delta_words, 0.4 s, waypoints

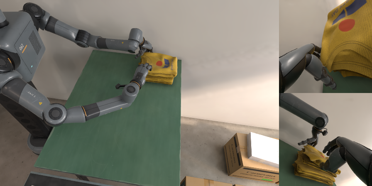R 39 741 755, 33 66 67, 28 -75 60, 35, tips 17 21 123, 26 72 125, 6 72 124, -15 73 121. L 44 791 976, -21 96 20, -86 -9 -49, 71, tips 16 13 122, 29 -105 124, 6 -44 75, -13 -40 67. Base. Camera 858, 1 78 63, 100 -2 0

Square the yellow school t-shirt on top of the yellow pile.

R right 0 open 1t500500500i500500500m500500501r500500500 L up 2 away 2 cw 1 open 1t500499501i501497499m500500500r500500500 B500500500
